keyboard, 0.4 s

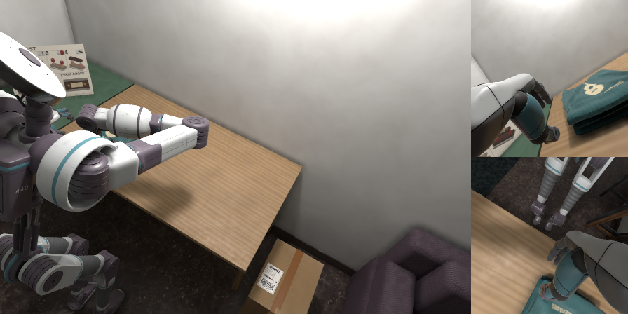R -436 1116 1005, 33 77 55, -39 64 -66, 60, tips 21 18 153, 30 98 155, 5 98 155. L -704 1119 1162, 26 80 54, -35 60 -71, 59, tips 21 -18 153, 30 -98 154, 6 -99 155. Base. Camera 2027, 11 72 69, 99 -15 0

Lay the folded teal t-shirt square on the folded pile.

R> d31 r29 s17 k1 j1 L> a30 r29 w21 k4 j2
